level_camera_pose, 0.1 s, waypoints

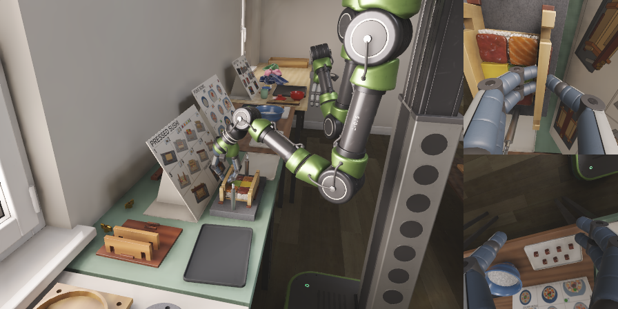R 406 416 1549, 0 100 0, -41 0 -91, 92, tips 0 -55 145, 12 54 147, -12 54 147. L -15 554 1034, 2 100 4, -97 1 23, 6, tips 0 13 145, 12 -11 146, -12 -11 146. Base. Camera 1428, 0 41 91, 100 0 0
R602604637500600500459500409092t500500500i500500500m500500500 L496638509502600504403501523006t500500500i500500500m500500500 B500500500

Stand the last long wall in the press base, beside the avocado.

R602604637500600500460500408091m500499500 L496639509502600504403501523000t500483492i500514494m500514494 B500499500
